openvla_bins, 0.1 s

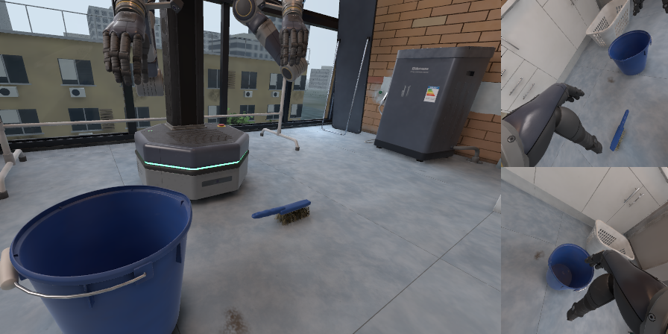R -248 -199 537, -3 94 35, 21 35 -91, 96, tips 15 -12 123, 21 106 124, 4 106 125, -13 107 122, -28 104 102. L 108 -328 745, -6 93 37, 0 -37 93, 96, tips 15 12 123, 21 -106 124, 4 -106 125, -13 -107 122, -28 -104 102. Camera 529, 6 -93 -37

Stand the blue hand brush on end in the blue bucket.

128 133 130 128 128 128 255 128 128 128 128 128 128 128 128 128 128 128 128 128 128 128 128 133 130 128 128 128 255 128 128 128 128 128 128 128 128 128 128 128 128 128 128 128
